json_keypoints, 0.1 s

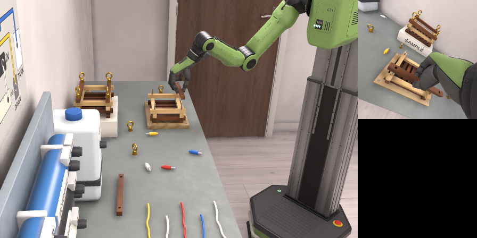R 605 -326 129, -2 7 -100, 79 -62 -6, 12, tips 14 34 125, 21 60 126, 4 62 126, -10 40 66. Base. Camera 1735 875 784, -62 -66 -43, -74 67 5
{"arm": {"points": [607.6, -334.6, 248.3, 592.5, -316.4, 129.5, 617.5, -336.0, 127.6], "thumb": [13.6, 34.2, 125.1], "index": [20.5, 60.1, 125.8], "middle": [4.3, 61.8, 126.4], "ring": [-10.1, 40.4, 66.1]}, "base": [0.0, 0.0, 0.000]}

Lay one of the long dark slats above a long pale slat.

{"arm": {"points": [609.5, -333.6, 245.1, 599.1, -319.0, 126.0, 614.8, -331.4, 124.8], "thumb": [14.9, 45.7, 121.9], "index": [20.2, 53.0, 123.6], "middle": [3.5, 58.9, 125.5], "ring": [-10.1, 40.4, 65.5]}}
